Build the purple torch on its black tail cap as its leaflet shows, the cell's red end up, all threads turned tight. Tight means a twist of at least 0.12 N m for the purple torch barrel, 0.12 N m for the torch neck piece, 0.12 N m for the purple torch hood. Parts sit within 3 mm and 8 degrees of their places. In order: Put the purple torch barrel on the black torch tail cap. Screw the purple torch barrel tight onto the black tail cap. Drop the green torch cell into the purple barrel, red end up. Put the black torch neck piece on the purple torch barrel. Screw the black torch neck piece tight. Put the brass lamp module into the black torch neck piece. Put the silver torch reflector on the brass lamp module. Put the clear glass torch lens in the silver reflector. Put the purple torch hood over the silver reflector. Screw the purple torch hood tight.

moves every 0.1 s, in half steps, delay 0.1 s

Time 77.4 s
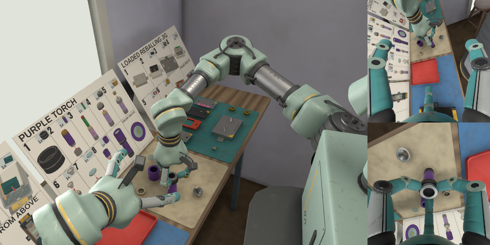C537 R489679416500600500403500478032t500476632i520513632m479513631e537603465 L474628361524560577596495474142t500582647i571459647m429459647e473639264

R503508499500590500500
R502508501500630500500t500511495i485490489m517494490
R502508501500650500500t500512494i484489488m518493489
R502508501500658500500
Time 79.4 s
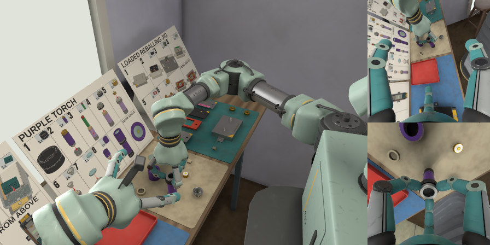C537 R488679416499600500596500473032t500476632i520513631m479513631e537623467 L474628361524560577596495474142t500582647i571459647m429459647e473639264

R504506501501662498500
R504506499501662498500
R504506499500662500500
R504506499500662500500t500512495i483490487m518494489e496554488
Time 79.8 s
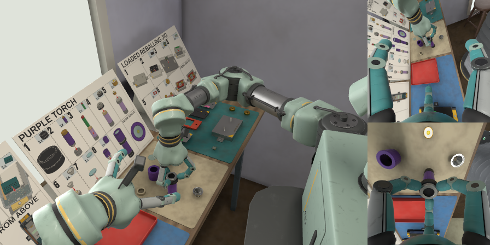C537 R488680416500600500545500411032t500476632i520513631m480513631e537629466 L474628361524560577596495474142t500582647i571459647m429459647e473639264

R504506499500662500500
R504506499501662498500e495538490
R503506499499654497500
R503506499499616497500
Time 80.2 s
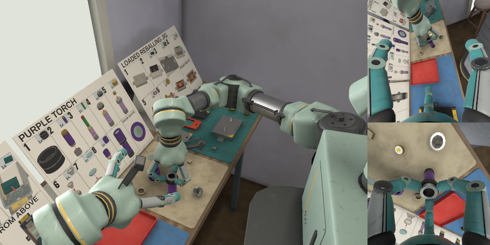C537 R489680416499600500465500406032t500477632i520513631m479514631e537635465 L474628361524560577596495474142t500582647i571459647m429459647e473639264

R503506499500570500500
hold
hold
hold
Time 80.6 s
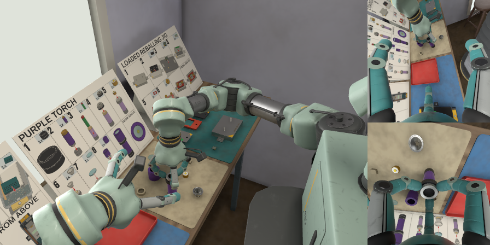C537 R489680416500600500424500435032t500477632i520513631m480514631e537637465 L474628361524560577596495474142t500582647i571459647m429459647e473639264

hold
R503502499t500508496i487492491m514494492
R501500498t500503499i495497498m505498498
Rt500499500i501500500m499500500
R499500497498494499500t500498500i502501500m498501500
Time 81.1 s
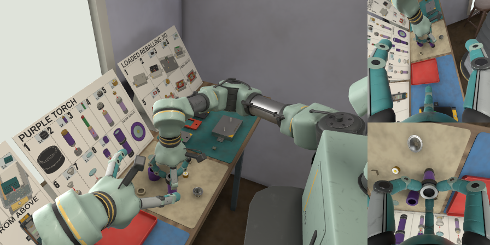C537 R489680416500600501424500435032t500476632i520513631m479514631e536637464 L474628361524560577596495474142t500582647i571459647m429459647e473639264

R499500497498454499500t500496500i503502500m497502500
R501500498500410500500t500495500i504502500m496503500
R500498500500370500500t500492502i507503503m493504504
R502496501500352500500i505502502m495502502
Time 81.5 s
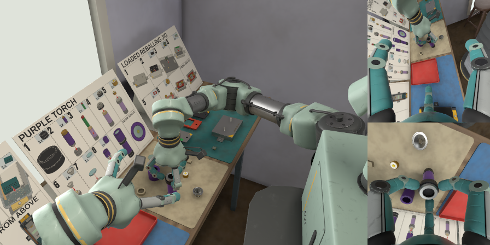C537 R488680416500600500450500414043t500470633i525515632m475516632e536635465 L474629361524560577596495474142t500582647i571459647m429459647e473639264

R503496499500344500500t500497501m497500502
R503496499500342500500
R503498499500340500500
R503498499500340500500
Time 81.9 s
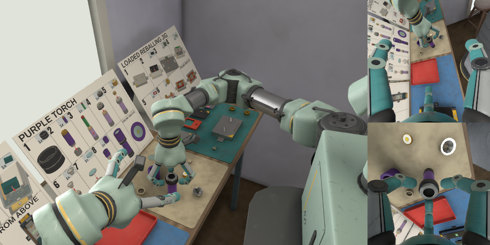C537 R488680416500600500518500402049t500467634i528517633m472517634e537630466 L474628361524560577596495474142t500582647i571459647m429459647e473639264

R503498499500340500500i501500500
R503496499500340500500
R503496499500340500500
R503496499500342500500
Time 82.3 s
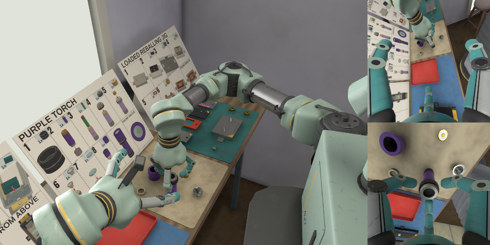C537 R488680416500600500585500447049t500467634i528517633m472516634e537624466 L474628361524560577596495474142t500582647i571459647m429459647e473639264

R502498501500342500500
R502498501498342499500
R502498501498340499500
R501496498498340499500
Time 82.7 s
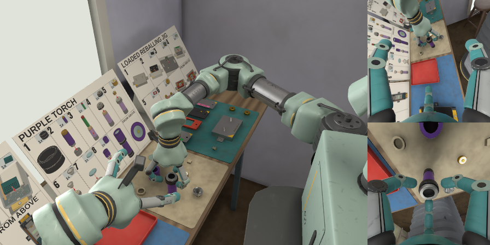C537 R488680416500600500596500527049t500467634i529517633m472516634e537618467 L474628361524560577596495474142t500582647i571459647m429459647e473639264

R501496498500340500500
R501498498500340500500
R503498499499340502500
R503498499500340500500
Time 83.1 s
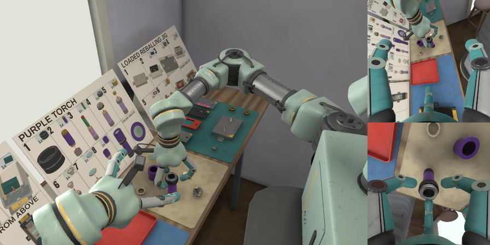C537 R488680416500600500545500589049t500467634i529517633m472516634e537613466 L474628361524560577596495474142t500582647i571459647m429459647e473639264

R503496499500340500500
R503496499500340500500
R503496499500340500500
R503498499500342500500
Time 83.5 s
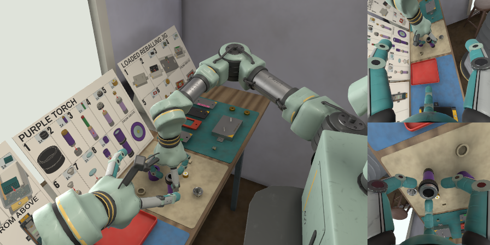C537 R488680416500600500464500593049t500467634i529517633m472516634e536609465 L474628361524560577596495474142t500582647i571459647m429459647e473639264

R503498499500342500500
R503498499500342500500
R500498500500340500500
R502498501500348500500
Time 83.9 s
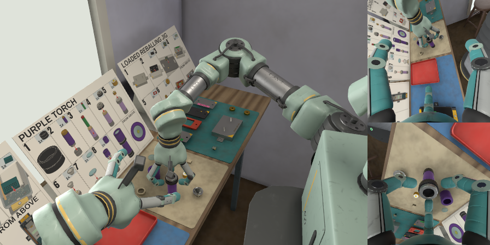C537 R488680416500600500407500537049t500467634i529517633m472516634e536605465 L474628361524560577596495474142t500582647i571459647m429459647e473639264

R500496500500386500500
R503496499500432500500
hold
R503498499
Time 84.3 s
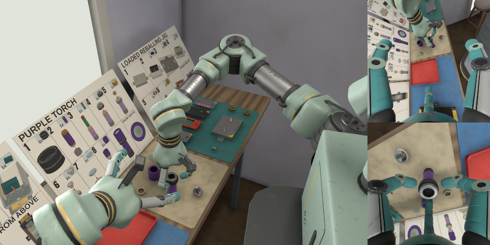C537 R488680416500600500402500480049t500467634i529517633m472516634e536602464 L474628361524560577596495474142t500582647i571459647m429459647e473639264

hold
hold
Rt500504499i496498499m503498499
Rt500511499i490494499m509495499
Rt500504498i493496497m506496497
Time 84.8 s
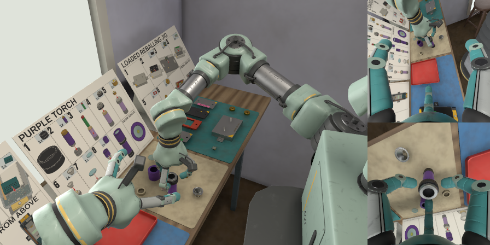C537 R488680416500600500403500478048t500468633i528516633m472516634e536602464 L474628361524560577596495474142t500582647i571459647m429459647e473639264

Rt500499500i498499500m503498500
Rt500505498i497498498m504498497
Rt500513496i488493494m512493493
Rt500519491i480488486m520489486
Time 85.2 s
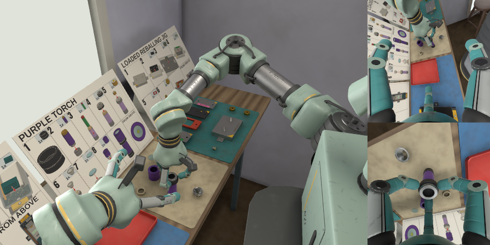C537 R488680416500600500403500478036t500473632i523513632m478513633e536602464 L474628361524560577596495474142t500582647i571459647m429459647e473639264

Rt500519489i476486482m524486482
Rt500517489i478487483m522487484
Ri479487484m521488485
Rt500516490i480488486m520489487
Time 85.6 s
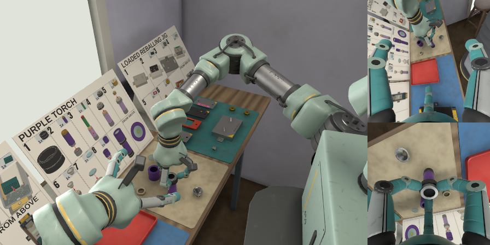C537 R488680416500600500403500478032t500477632i521512631m479512631e536602464 L474628361524560577596495474142t500582647i571459647m429459647e473639264

Rt500515491i482489487m519490488
Rt500514491i483490488m518491489
Rt500513492i483490489m517491490
Ri484491490m516492491
Rt500512493
R504506499i485491490
R504512499500506500500t500511493
R504514499500546500500i485491491m515493492
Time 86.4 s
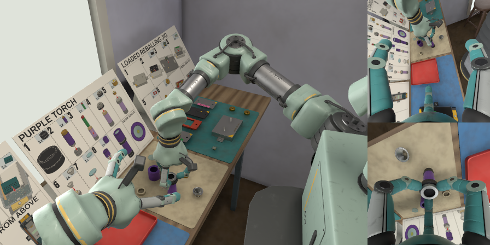C537 R488680416499600500402499478032t500477632i521513632m479512631e536602464 L474628361524560577596495474142t500582647i571459647m429459647e473639264

R504512499501590498500
R504512499499630497500
R504512499499650497500t500512493i484491490
R503512499498658499500
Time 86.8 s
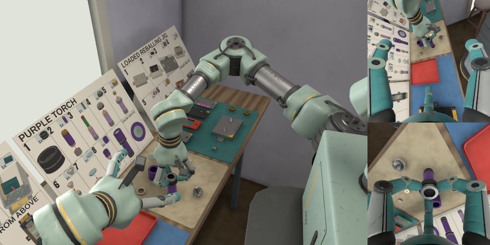C537 R488680416499600500402499520032t500477632i521513631m479512631e536603464 L474628361524560577596495474142t500582647i571459647m429459647e473639264

R503512499500660500500
R503512497500660500500
R503512499498662499500m516493492
R503512499498662499500
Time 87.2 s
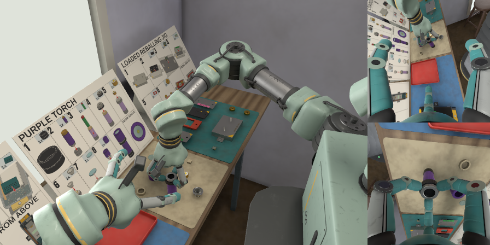C537 R488680415499600501448499585032t500477632i521513631m479512631e536607465 L474628361524560577596495474142t500582647i571459647m429459647e473639264

R501510498498662499500t500513492
R501510498498662499500i483491489m517493492
R500510500498660499500
R502510501498660499500
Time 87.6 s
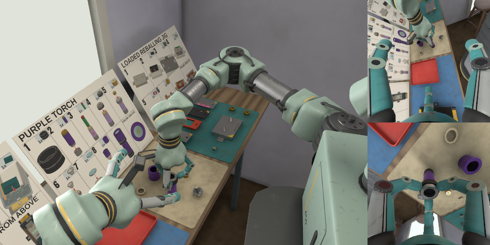C537 R488680415499600500528500596032t500477632i521513631m479512631e536612466 L474628361524560577596495474142t500582647i571459647m429459647e473639264

R502510501500660500500
R502510501500662500500
R501510503500662500500
R501510503500662500500
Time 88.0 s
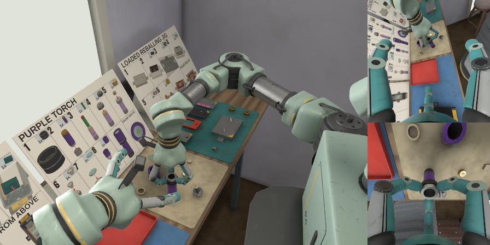C537 R488680415500600500590500544032t500478632i521513631m479513631e536616466 L474628361524560577596495474142t500582647i571459647m429459647e473639264

R501510503500662500500
R501510503500662500500
R503510503500662500500
R503510503500662500500i483491490m517494493
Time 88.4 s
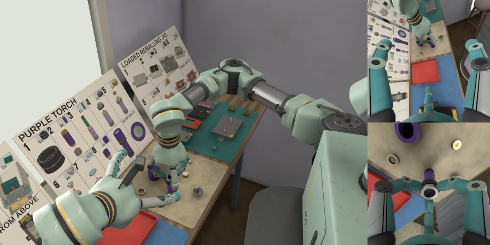C537 R488680416500600500593500463032t500478632i521513631m479513631e537622466 L474628361524560577596495474142t500582647i571459647m429459647e473639264

R504510501500662500500
R504510501500662500500
R504510501500660500500
R506510502501660498500e499556491
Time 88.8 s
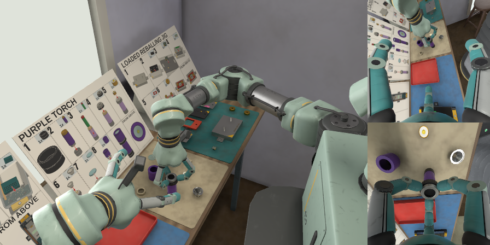C537 R488680416500600500536500407032t500478632i521514631m479513631e537627466 L474628361524560577596495474142t500582647i571459647m429459647e473639264

R506510500501660498500
R506510500501662498500
R504510499501654498500
R504510499501616498500
